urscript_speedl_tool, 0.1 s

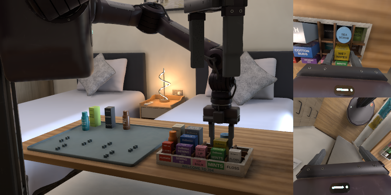R 91 45 471, 0 100 0, -20 0 98, 110. L 235 365 1058, 0 100 1, 89 0 -45, 50. Base. Camera 448, -1 19 98, 100 4 0

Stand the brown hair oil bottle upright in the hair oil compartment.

speedl(in_tool([0.000, 0.000, 0.000, 0.00, 0.00, 0.00]), a=5) # right
rq_move(0) # right
speedl(in_tool([0.003, 0.003, -0.031, 0.00, 0.00, 0.00]), a=5) # left
rq_move(121) # left
set_base([0.000, 0.000, 0.00])
